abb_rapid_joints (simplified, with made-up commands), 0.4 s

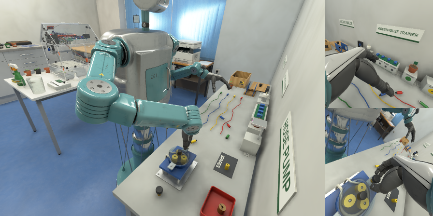R joints 80 51 -99 102 111 -52 -65, 397 -164 111, 1 -1 -100, -20 98 -1, 33, tips 15 22 124, 24 71 126, 7 70 125. L joints -24 23 20 144 13 -56 79, 395 342 202, 66 -40 -63, -59 -80 -11, 96, tips 15 12 123, 21 -106 124, 4 -106 125. Torso joints 389. Base. Camera 572 -658 575, -46 74 -49, 83 55 4
T_ROB_R: MoveAbsJ [80.4,50.9,-98.8,101.5,111.2,-51.8,-64.5], v10, fine, tool0;
T_ROB_R: g_MoveTo 33.0;
T_ROB_R: Set_thumb [15.1,22.5,124.5];
T_ROB_R: Set_index [23.9,70.5,125.6];
T_ROB_R: Set_middle [6.6,70.5,125.1];
T_ROB_L: MoveAbsJ [-24.1,23.1,19.6,143.8,12.6,-56.4,79.0], v10, fine, tool0;
T_ROB_L: g_MoveTo 96.0;
T_ROB_L: Set_thumb [15.1,11.9,123.1];
T_ROB_L: Set_index [21.2,-105.6,124.3];
T_ROB_L: Set_middle [4.1,-106.1,125.3];
Set_torso [389.0];
Set_base [0.0,0.0,0.0];

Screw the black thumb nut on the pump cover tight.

T_ROB_R: MoveAbsJ [81.7,33.6,-98.0,82.5,117.2,-84.3,-109.2], v200, fine, tool0;
T_ROB_R: g_MoveTo 33.4;
T_ROB_R: Set_thumb [15.3,22.0,124.5];
T_ROB_R: Set_index [23.9,70.6,125.6];
T_ROB_R: Set_middle [6.6,70.5,125.0];
T_ROB_L: MoveAbsJ [-24.1,23.2,19.7,143.8,12.6,-56.3,79.0], v10, fine, tool0;
